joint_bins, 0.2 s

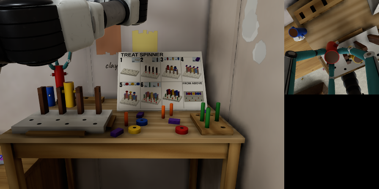R joints 111 26 -84 94 -75 102 34, 481 -9 210, 1 0 -100, -80 -60 0, 32, tips 0 -22 199, 20 11 199, -20 11 199. Torso joints 282. Camera -298 -439 287, 97 9 -24, 9 -100 -1

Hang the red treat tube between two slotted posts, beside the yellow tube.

133 130 129 140 136 128 168 25 128 128 128 128 128 128 128 128 128 128
